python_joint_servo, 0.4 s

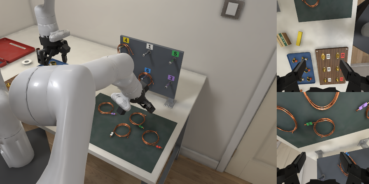R joints 62 53 15 61 7 39 134, 558 256 96, 48 23 -85, -28 96 10, 85. L joints -5 7 46 113 -6 63 -66, 285 561 187, 0 0 -100, -87 -50 1, 85. Camera 205 -308 687, 39 68 -62, 88 -47 5
right.servo_j([1.087, 0.917, 0.258, 1.067, 0.114, 0.683, 2.344])
right.gripper.move(0.085)
left.servo_j([-0.086, 0.121, 0.805, 1.964, -0.097, 1.101, -1.157])
left.gripper.move(0.085)

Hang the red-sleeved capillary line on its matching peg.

right.servo_j([0.881, 0.954, 0.061, 0.904, 0.039, 1.029, 2.666])
